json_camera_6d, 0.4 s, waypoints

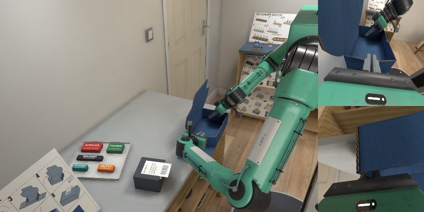R 298 55 1414, -51 53 68, -48 48 -74, 9. L 212 143 1225, 50 -17 85, 86 23 -46, 5. Base. Camera 1649, -7 -85 -52
{"right": {"position": [0.298, 0.055, 1.414], "rotation": [0.714, 0.700, -0.004, -0.476, 0.482, -0.735], "gripper": 0.009}, "left": {"position": [0.212, 0.143, 1.225], "rotation": [0.120, -0.957, -0.265, 0.858, 0.234, -0.457], "gripper": 0.005}, "base": [0.000, 0.000, 0.000]}

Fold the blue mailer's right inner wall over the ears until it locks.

{"right": {"position": [0.301, 0.072, 1.427], "rotation": [0.728, 0.685, 0.013, -0.486, 0.529, -0.696], "gripper": 0.007}, "left": {"position": [0.215, 0.151, 1.229], "rotation": [0.119, -0.961, -0.248, 0.856, 0.226, -0.464], "gripper": 0.008}, "base": [0.000, 0.000, 0.000]}
